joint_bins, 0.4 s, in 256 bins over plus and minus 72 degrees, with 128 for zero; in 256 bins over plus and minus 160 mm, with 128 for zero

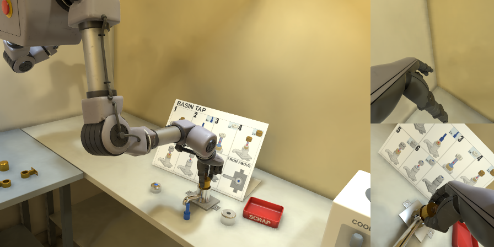R joints -14 19 97 29 -47 -19, 388 -354 82, 0 -2 -100, 96 29 -1, 31, tips 14 24 124, 23 70 125, 5 69 125, -12 42 56, -28 39 51. L joints 10 33 118 6 -84 76, 535 446 426, 46 -18 -87, -52 -85 -10, 96, tips 15 12 123, 26 -105 124, 5 -106 125, -16 -106 122, -40 -102 103. Torso joints 617. Base. Camera -436 -921 671, 72 59 -36, 66 -75 8

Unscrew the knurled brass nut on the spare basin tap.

150 138 106 177 84 36 43 128 128 128 128 128 128 128 128 128 128 128 128 128 128 128 128 128 128 128 128 128 255 128 128 128 128 128 128 128 128 128 128 128 128 128 128 128 128 128 128 128
